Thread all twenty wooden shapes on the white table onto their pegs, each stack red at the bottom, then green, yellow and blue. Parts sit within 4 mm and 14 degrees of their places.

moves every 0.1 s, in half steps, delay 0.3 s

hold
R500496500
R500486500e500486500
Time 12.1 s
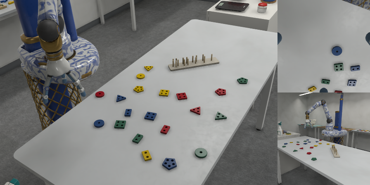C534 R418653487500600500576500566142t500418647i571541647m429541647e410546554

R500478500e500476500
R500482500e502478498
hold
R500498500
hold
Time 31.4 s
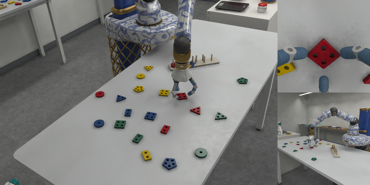C534 R538700533500600500535500406059t500463639i532519639m467519639e547591599

R500520502t500505494i496498494
R500514500m503498497
Rt500501501i498499500m502499500
Rt500501504i494496499m506496499
Rt500505503i490494497m510494497
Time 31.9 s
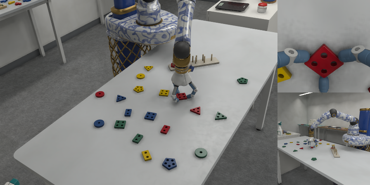C534 R538704533500600500535500406050t500467633i529517633m471517633e547594598

Rt500507501i488494496m511494495
Ri489495496
R502500498m511495496
R502482498e505488507
R503456508e508466519
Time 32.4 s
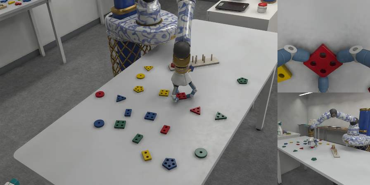C534 R538704533499600501535501406047t500467635i527515633m473515633e547595598

R505428522t500508498e510440531
R510426545e515428542
R517450570500498500500e523428554
R519476590
R521490602502498500500
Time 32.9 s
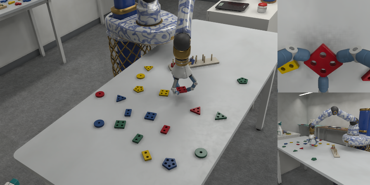C534 R539693535500600500535500406047t500468637i527515633m473515633e548588601

R524496608502496500500
R524498608502496502500
R524500608502496502500t500508496i490496497m510494496
R522500608502496502500e511460559
R521500606502496502500e509464559
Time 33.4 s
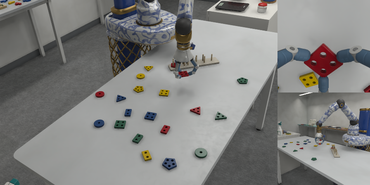C534 R544689561501600499537499407047t500468637i527515633m473515634e552570616

R523500606502496500500e503464558
R521498602502496500500
R520498596
R516500579500498502500
R511500553
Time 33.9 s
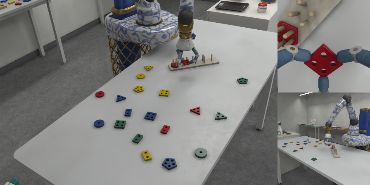C534 R550689589500600499541499409047t500469636i527516634m472515634e554559632

R506502530
R502506512502500500500
R500506502
hold
hold
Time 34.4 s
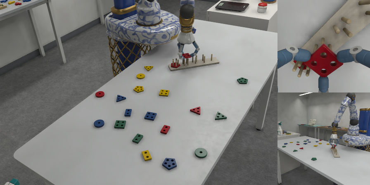C534 R553689604499600499542500409047t500469636i527516634m472515634e554554641

hold
R500502500
R501506504
R501510504
R500510502
R500510500t500508496i491495497
R500510500
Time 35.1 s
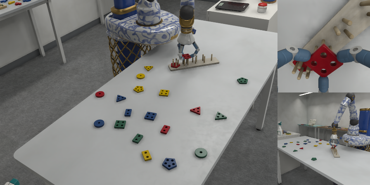C534 R553690605500600500542500409047t500469636i527516634m472515634e554554640

R500512500
R500512500
R498512500
R498510500
R500508500
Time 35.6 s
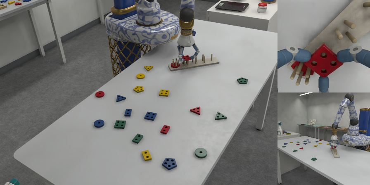C534 R553693605500600500542500409047t500469636i527516634m473516634e554556637

hold
Rm510494497
hold
hold
Rt500504499i495497499m506496498
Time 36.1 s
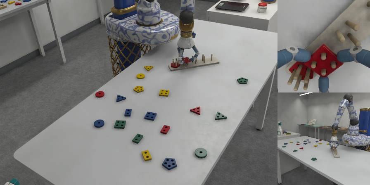C534 R553696605500600500542500409047t500469636i527516634m473516634e555558635

Rt500501500i499500500m501499499
Rt500499501i501500501m499500501
Rt500499502i501501502m499501502
Rt500499502i501501503m499501503
Rt500499501
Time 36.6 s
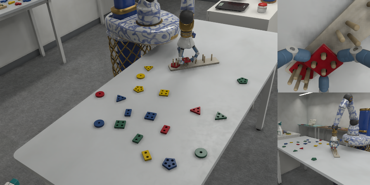C534 R553696605500600500542500409048t500468636i528516635m472516635e555558635

Ri500500501
Rt500498500i501500500m499500500
R500492500t500498500
R500476500t500498500i502501500
R498466500t500500498
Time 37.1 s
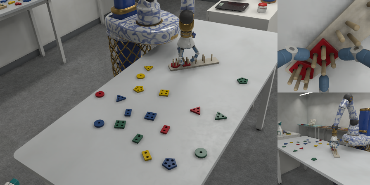C534 R553696605500600500542500409052t500467638i529517638m470518638e554558635

R494466497t500503497i497498499m503498499
R481476490t500501498i499500498m500500498
R457488481t500502499i497498499m503498499
R434496470500498500500t500505498i493496497m507496497e473496465
R416500460t500508497i489494496m511494496
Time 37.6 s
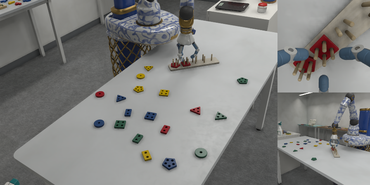C534 R553691605500600500542500409055t500465637i531518638m469518638e553554640

R406500457t500497500i502501499m497502499
R402500456m494504501
R404500456500498500500t500494502
R403500454i504502501
R403500454500498502500t500500499
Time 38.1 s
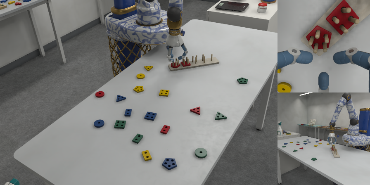C534 R535688596500600500543500410037t500472634i522513634m478513634e544552630

R401500454500498502500e458518457
R404500456500496500500e458520457
R403500454t500500501
R403500454500498500500
R403500454500496502500
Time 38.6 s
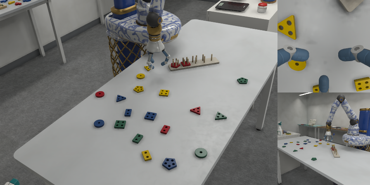C534 R509688584500600500545500410052t500466635i530517636m471517635e530555617

R401500454498496502500
R401500454
R401500454498498500500
R403500454e449538466
R403502454498498500500e450542468
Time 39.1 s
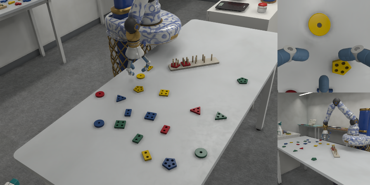C534 R485688572500600501547501412052t500466636i530517636m471517635e517561606

R403502454
R404510456
R410528459
R427540465498498500500
R449540476
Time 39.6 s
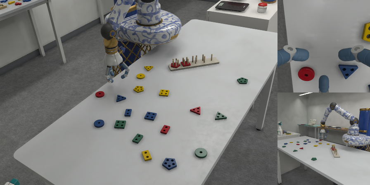C534 R457689559500600500549500413052t500466636i530517636m471517635e503572597

R472528485
R491514493
hold
hold
hold
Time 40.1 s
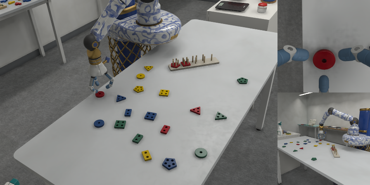C534 R440697551500600500550500413052t500466636i530517636m471517635e489585592

hold
R497506492
R494514487
R494522487
R497524492
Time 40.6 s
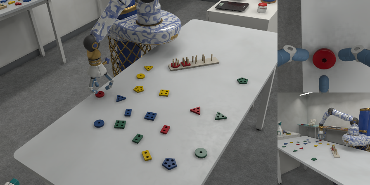C534 R440697550500600500550500413052t500466636i530517636m471517635e489586592

R499522496
R500520498t500502498i498499497m502499497
R498516500i498499499m502499499
R498512500t500505498i494497498m506496498
R500508500t500501500i499500500m501499500
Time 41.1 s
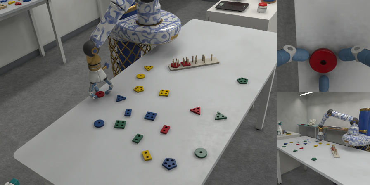C534 R439703548500600500550500413052t500466636i530517636m471517635e487591590

Rt500502500i495497498m504497498
Rt500505497i492495495m508495495
Rt500508496i489494494m510494494
hold
hold
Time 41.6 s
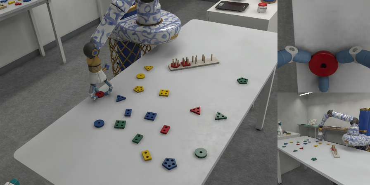C534 R438705548500600500550500413043t500469633i525515633m475514633e487592590

R500498500t500506498
R500484500e512496498
R502464500e515480504
R515440504
R530426512
R555442523
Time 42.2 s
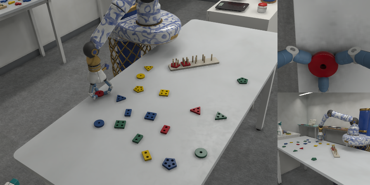C534 R438704548500600500550500413040t500471632i524514631m476513631e488592590

R576468531
R591488537502498500500
R600496540e565458520
R602500542502498500500e565462522
R600500542502496500500e560464527
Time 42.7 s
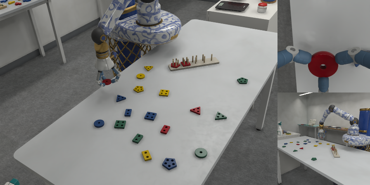C534 R452690553500600499550499413040t500471632i524514631m476513631e497577595

R600498542e556466529
R600498540502496500500
R600500540502496500500
R598500542502496500500
R598500542502496500500
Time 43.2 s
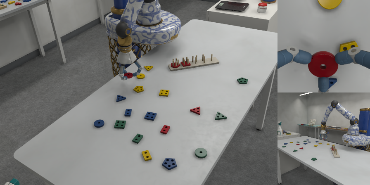C534 R478690564500600499552500415040t500471632i524514631m476513631e513566602

R600500540500496500500
R600500540500494498500e553482538
R600498540502494498500e553486540
R600498540502494500500e552488542
R598500540500496500500e552490542
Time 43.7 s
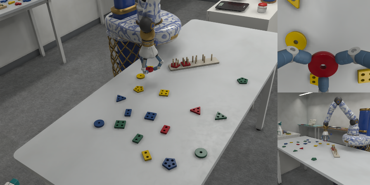C534 R505690575499600499555500417040t500471632i524514631m476513631e527559611

R598500540500496500500
R598500540500494500500
R600500540
R600500540502496498500
R600500540502496498500
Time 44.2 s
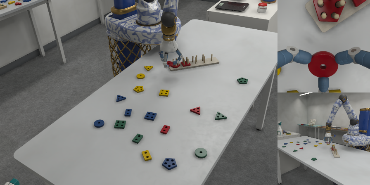C534 R531690587499600500559500419040t500471632i524514631m476513631e542556623

R600500540500496498500
R600498540
R600498540500498500500e548514558
R600500538500496500500e548518558
R598500538e541518555
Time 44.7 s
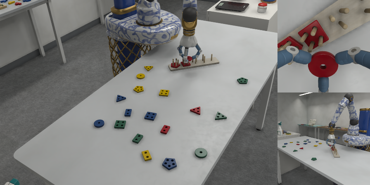C534 R558690598500600500562500422040t500471632i524514631m476513631e554556636

R593500537e534518548
R583500534e529518541
R562500524i492495496m509496496e520514530
R540500515e512510517
R519504506e505506505
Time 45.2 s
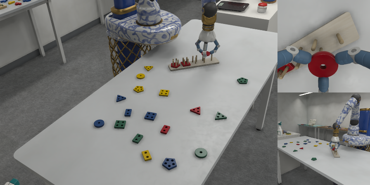C534 R584690608499600500563500423040t500471632i524514631m476513631e566561652

R504506501500498498500e502504498
R500504500
hold
hold
hold
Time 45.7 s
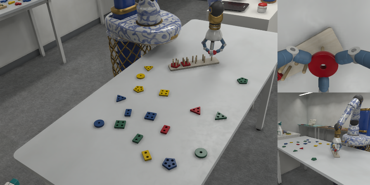C534 R591691611500600500564500423040t500471632i525514631m476514631e570564656

R498502502
R499504504
R499508506
R501510504
R500512500
R500510498
R500510500
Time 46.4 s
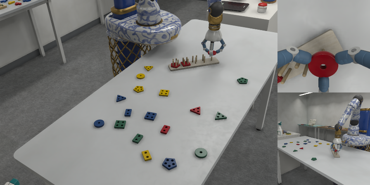C534 R591692613500600500564500423040t500471632i525514631m476514631e570564656

R500512502
R500512500
R498512500
R498510500
R500510500
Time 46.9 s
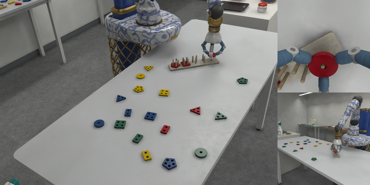C534 R591695613500600500564500423040t500471632i525514631m476514631e571566655

R500512500
R500512500
R500510500
R500510500t500504498i494497498m505497498
R500512500t500501500i499499500m501499500
